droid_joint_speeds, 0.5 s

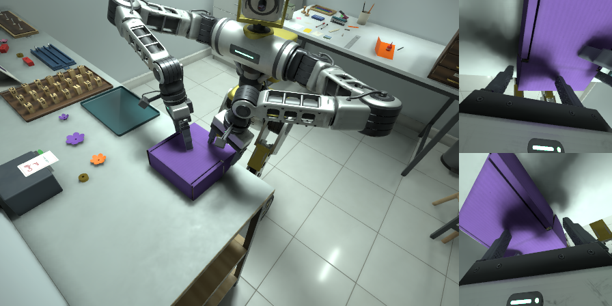R joints 109 23 -107 104 -73 64 -76, 407 -4 67, 2 24 -97, -47 -85 -22, 105. L joints 108 50 -104 118 -73 71 -118, 377 128 72, -1 -25 -97, -6 -97 25, 85. Torso joints 325. Base. Camera 820 420 618, -59 -36 -72, -59 80 9

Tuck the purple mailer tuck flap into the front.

[-0.18, 0.28, 0.05, 0.18, -0.11, -0.36, -0.09, 0.04, -0.18, 0.28, 0.02, 0.17, -0.17, -0.39, -0.17, 0.23, 0.000, 0.000, 0.000, 0.000]
